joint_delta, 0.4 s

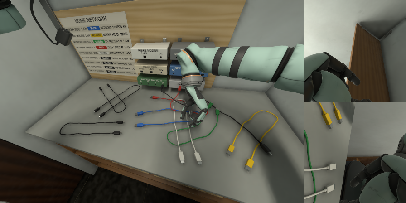R joints 123 30 -95 67 -94 149 -58, 466 -9 112, -40 35 -85, -65 -76 -1, 16, tips 13 19 104, 13 59 106, 5 37 63. L joints 94 101 -32 127 29 -18 26, 506 180 500, 97 -13 21, 21 88 -42, 16, tips 13 -19 104, 13 -59 105, 5 -36 62. Torso joints 113. Base. Head 17 27. Camera 246 28 414, 66 25 -70, 27 -96 -9

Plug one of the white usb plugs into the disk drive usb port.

R590500413641470469341501t500500500i500500500m500500500 L496499502501496500503499t500500500i500500500m500500500 T501
